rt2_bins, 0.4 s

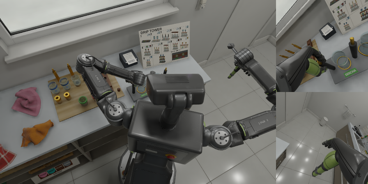R 489 -373 1134, -1 1 -100, 58 -82 -1, 96, tips 15 -12 123, 21 106 124, 4 106 125, -13 107 122, -28 104 102. L 399 228 944, 1 -1 -100, -77 -64 0, 14, tips 15 -29 125, 24 -56 125, 7 -59 125, -10 -43 56, -22 -42 51. Base. Camera -262 68 1941, 51 10 -85, 23 -97 3

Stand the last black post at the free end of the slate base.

0 128 128 128 128 128 128 0 128 128 128 128 128 128 128 128 128 128 128 128 128 128 128 128 128 129 128 128 128 214 126 143 132 130 117 132 128 122 130 128 128 128 128 128 128 128 128 128
